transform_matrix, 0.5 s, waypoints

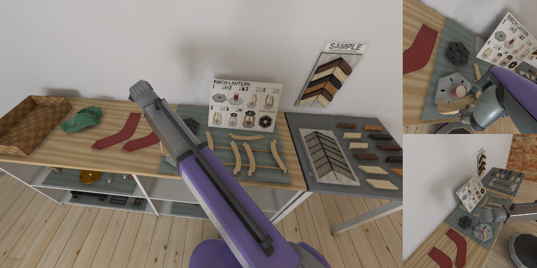R 562 420 260, -32 4 -95, 82 -49 -30, 10, tips 15 24 122, 15 64 123, 7 33 71, -8 29 65, -17 31 57. Base. Head 7 49. Camera 34 182 852, 66 8 -75, 12 -99 0
matrix: 0.480 0.818 -0.317 0.562 0.869 -0.493 0.043 0.420 -0.121 -0.297 -0.947 0.260; gripper: 0.010; thumb: 0.015 0.024 0.122; index: 0.015 0.064 0.123; middle: 0.007 0.033 0.071; ring: -0.008 0.029 0.065; little: -0.017 0.031 0.057
base: 0.000 0.000 0.000
head: 0.118 0.850

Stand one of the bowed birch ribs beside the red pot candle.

matrix: 0.483 0.815 -0.319 0.550 0.867 -0.496 0.045 0.383 -0.122 -0.299 -0.947 0.252; gripper: 0.000; thumb: 0.015 0.034 0.120; index: 0.016 0.056 0.122; middle: 0.007 0.033 0.069; ring: -0.009 0.029 0.063
